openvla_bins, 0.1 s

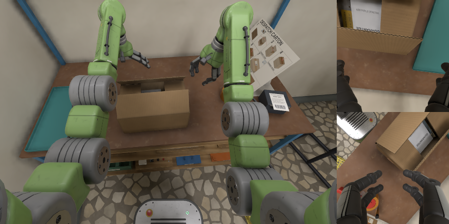R 141 -155 677, -24 51 82, -74 -65 18, 45, tips 18 -31 146, 18 31 146, -18 31 146, -18 -31 146. L -198 -206 747, -2 51 86, -98 18 -13, 126, tips 19 101 127, 18 -102 129, -18 -101 130, -18 102 129. Base. Head 0 55. Camera 730, 0 -57 -82

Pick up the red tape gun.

147 128 136 131 123 114 67 128 133 127 128 122 126 128 122 126 128 134 127 128 128 128 128 128 128 255 128 128 128 128 128 128 128 128 128 128 128 128 128 128 128 128 128
